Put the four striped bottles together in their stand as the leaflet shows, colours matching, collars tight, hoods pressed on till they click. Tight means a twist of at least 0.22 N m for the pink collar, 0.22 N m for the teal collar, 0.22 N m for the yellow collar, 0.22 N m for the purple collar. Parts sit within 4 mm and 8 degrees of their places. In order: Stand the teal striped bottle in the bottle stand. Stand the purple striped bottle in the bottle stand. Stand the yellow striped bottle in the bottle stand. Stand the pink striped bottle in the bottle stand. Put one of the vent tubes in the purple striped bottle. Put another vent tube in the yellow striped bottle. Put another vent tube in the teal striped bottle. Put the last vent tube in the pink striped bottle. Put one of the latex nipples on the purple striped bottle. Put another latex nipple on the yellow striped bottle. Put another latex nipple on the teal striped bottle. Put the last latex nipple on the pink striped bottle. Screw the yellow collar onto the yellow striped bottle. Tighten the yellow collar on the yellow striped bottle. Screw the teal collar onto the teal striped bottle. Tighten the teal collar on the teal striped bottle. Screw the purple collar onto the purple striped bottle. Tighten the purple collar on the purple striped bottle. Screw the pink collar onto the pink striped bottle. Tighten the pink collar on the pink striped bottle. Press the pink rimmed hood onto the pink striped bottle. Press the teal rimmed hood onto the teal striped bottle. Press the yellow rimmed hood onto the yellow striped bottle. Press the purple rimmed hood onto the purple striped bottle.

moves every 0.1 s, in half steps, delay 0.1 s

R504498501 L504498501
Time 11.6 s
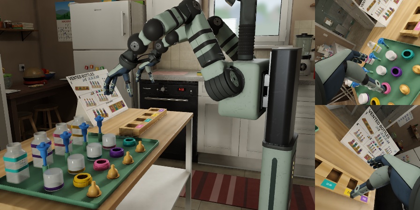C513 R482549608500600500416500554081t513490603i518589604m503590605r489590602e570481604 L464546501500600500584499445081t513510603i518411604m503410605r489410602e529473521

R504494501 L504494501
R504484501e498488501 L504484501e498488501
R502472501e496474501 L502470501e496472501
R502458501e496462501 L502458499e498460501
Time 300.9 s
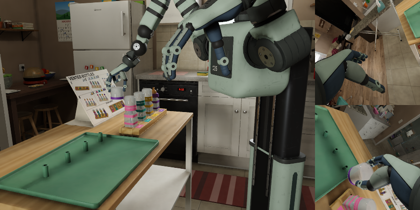C513 R457547556500600500400500507049t513512605i520575607m505574605r491536547e518439550 L514511361500600500597499526081t513510603i518411604m503410605r489410602e543438423

R539458598500514500500e520484477
R538460600500514500500e508492480
R540464602500516500500e495500488
R541472607502516501500e484506499
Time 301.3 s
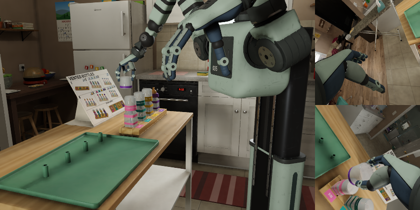C513 R464539577500600499402500518049t513512605i520575607m505574605r491536547e520437546 L514512361501600500597499526081t513510603i518411604m503410605r489410602e543439423

R541480607502514499500e472516510
R542486607501514498500e464524522
R542494607500514500500e467530538 L502500501
R542504607500516500500e471534554
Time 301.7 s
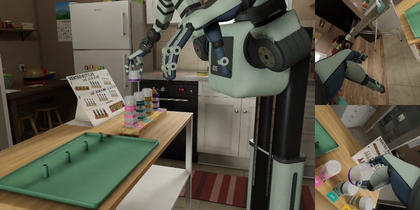C513 R473536603500600500405500530049t513512605i520575607m505574605r491536547e514442551 L514512361501600500597499526081t513510603i518411604m503410605r489410602e543439423

R543514605500514500500e486534567
R542522603500514500500
R542528603502514501500
R540530600502514501500e500550575
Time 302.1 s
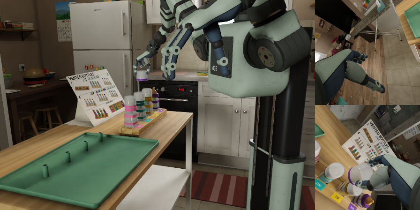C513 R481541625500600500408500540049t513512605i520575607m505574605r491536547e514449567 L514511361501600500597499526081t513510603i518411604m503410605r489410602e543438423

R541532598500512500500t500533489r500501500e500556573
R539532598500512500500e513556573
R536530595502510501500e513560567
R536526586502508501500e516558557
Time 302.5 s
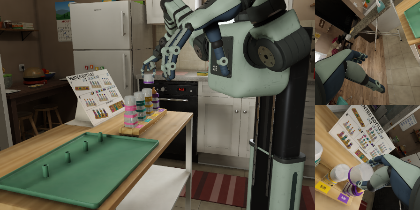C513 R489548647500600500412500547049t511512604i520574607m506574605r491536547e516461582 L514511362501600500597499526081t513510603i518411604m503410605r489410602e543438423

R531522570502508501500e518552550
R523518553500506500500e514544536
R517510534502504501500e506534523
R508502515502502501500t503534490
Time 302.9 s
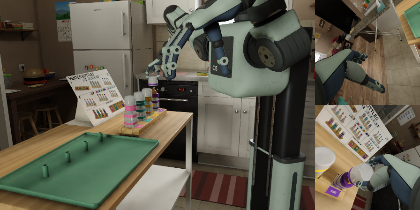C513 R493552657500600500414500550049t511512604i520574607m506574605r491536547e519471591 L514511362501600500597499526081t513510603i518411604m503410605r489410602e543439423

R504498501
hold
hold
hold
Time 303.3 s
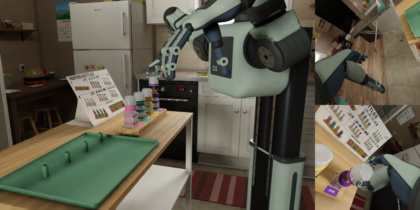C513 R493552657500600500414500551049t512512604i520574607m506574605r491536547e518471591 L514512361501600500597499526081t513510603i518411604m503410605r489410602e543439423

hold
R503498497
hold
Rt504534490m499475494
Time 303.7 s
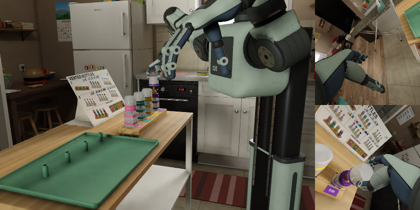C513 R493552657500600500414500551049t512512604i520574607m506574605r491536547e518471591 L514511361501600500597499526081t513510603i518411604m503410605r489410602e543439423

hold
hold
R502510499
R502526499
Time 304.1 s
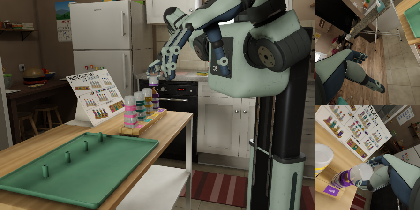C513 R493554657500600500414500551049t513512604i520574607m505574605r491536547e518472591 L514512361501600500597499526081t513510603i518411604m503410605r489410602e543439423

R502538499
R502542501
R502536501
R502526499500502500500
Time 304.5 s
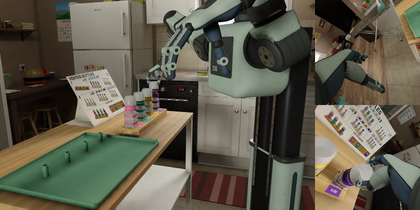C513 R493561657500600500414500551049t513512604i520574607m505574605r491536547e518476593 L514511362501600500597499526081t513510603i518411604m503410605r489410602e543439423

R503516497500516500500
R503510497500530500500
R501506498502536501500
R501508498502536501500
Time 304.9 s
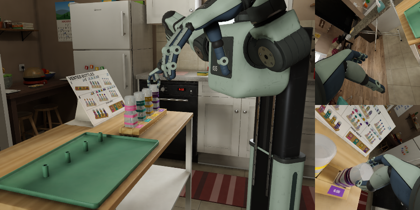C513 R493565657500600500426500568049t513512604i520574607m505574605r491536547e515475591 L514512361501600500597499526081t513510603i518411604m503410605r489410602e543439423

R502512499500522500500
R502520499500508500500
R502526499
R504526501
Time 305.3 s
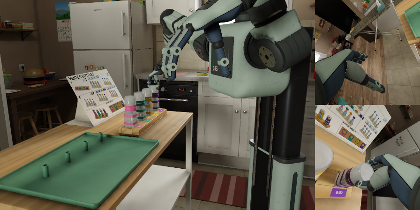C513 R493566657499600501431499572049t513512604i520574607m505573605r491536547e514474590 L514512361500600500597499526081t513510603i518411604m503410605r489410602e543439423

R504526501
R503522503t503535489i499489500m500478495
R505512504
R505502504
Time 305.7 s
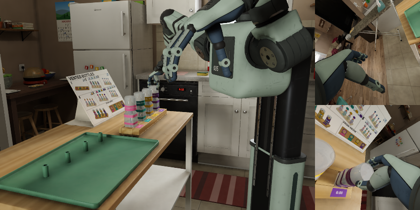C513 R493566656500600501431499572049t513512604i520574607m505574605r491536547e514475590 L514512360500600501597499526081t513510603i518411604m503410605r489410602e542439423

R503488503
R504478501
R502478499
R503484497
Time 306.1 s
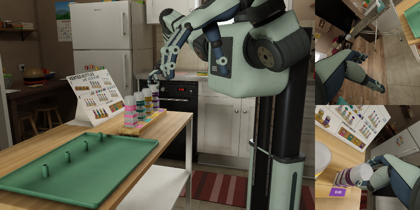C513 R493564657500600500431500572049t513512604i520574607m505574605r491536547e514473589 L514511362501600500597499526081t513510603i518411604m503410605r489410602e543439423

hold
hold
hold
hold
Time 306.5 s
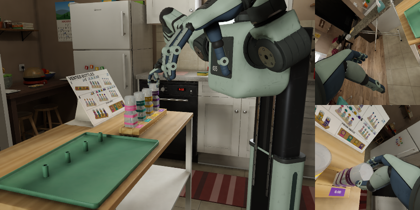C513 R493563657500600500431500572049t513512604i520574607m505574605r491536547e514472588 L514511361501600500597499526081t513510603i518411604m503410605r489410602e543439423

R502512499t501518497i499495501m500488499
R503520497500502500500t501500500i500500501m500499500
R502516499t500499500i500501500m500501500
R502506499500500500500
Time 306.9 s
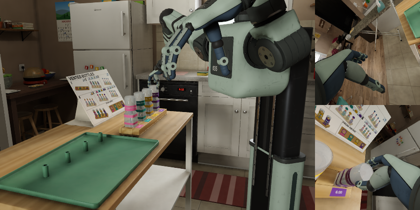C513 R493566657500600500431500573053t513509604i520576608m505575606r491536547e513474589 L514511361501600500597499526081t513510603i518411604m503410605r489410602e543439423

Rt500501500m500501500
R504500499t500501500i500501500m500501500
Rt500496500i500505500m500505500
R502496499t500490500i500509499m500508500r500499504
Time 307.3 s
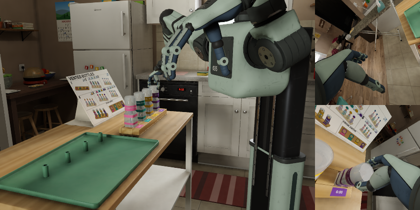C513 R493566657500600500431500572059t513507604i520579607m505578606r491536547e514474589 L514511361501600500597499526081t513510603i518411604m503410605r489410602e543439423

R502476499t499485499i500509498m500508500
R504452495t499490500i500507498m500504500r500499504
R510436482t500496500r500499504
R517430464i500503499m500498500r500499504
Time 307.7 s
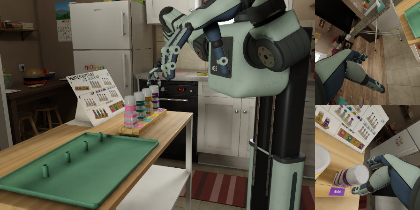C513 R494556655500600500431500572078t513496604i520588605m505584606r491535553e513469586 L514511362501600500597499526081t513510603i518411604m503410605r489410602e543439423

R526442441t500501500
R536462425r500499502
R536480423
R531488432
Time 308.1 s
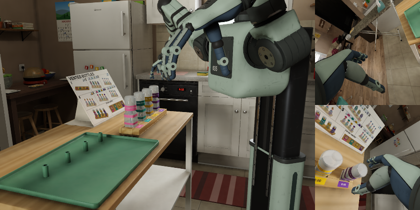C513 R501549640500600501431500572076t513496604i520589604m505582606r491534555e511459576 L514512361501600500597499526081t513510603i518411604m503410605r489410602e543439423

R528494444i499499500
R524498455i499498500
R515500473499500502500i500498500
Ri500498500
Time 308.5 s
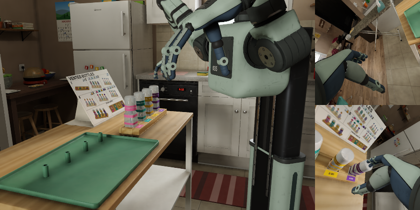C513 R504549632500600501431499572075t513496604i520586605m505582606r491534555e510455571 L514512361501600500597499526081t513510603i518411604m503410605r489410602e543439423

Ri500498501
Ri500497500
R502498499i500497500
Ri500498500
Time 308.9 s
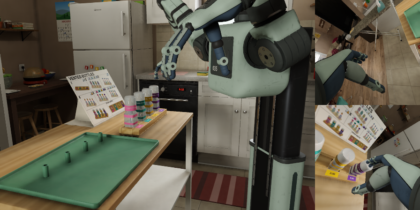C513 R504549632500600500431500572073t513497604i520583605m505582606r491534555e511455572 L514511361501600500597499526081t513510603i518411604m503410605r489410602e543439423

R503498497
hold
hold
hold
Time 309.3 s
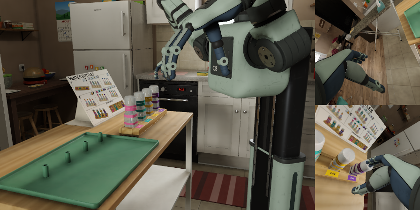C513 R504549632500600500431500572073t513496604i520582605m505582606r491534555e511455571 L514511361501600500597499526081t513510603i518411604m503410605r489410602e543439423

R502498499
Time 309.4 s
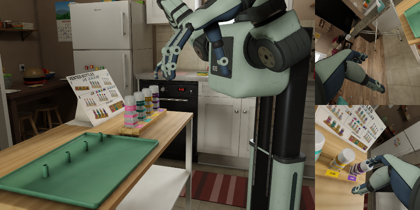C513 R504549632500600500431500572073t513496604i520582605m505582606r491534555e511455571 L514511361501600500597499526081t513510603i518411604m503410605r489410602e543439423

done
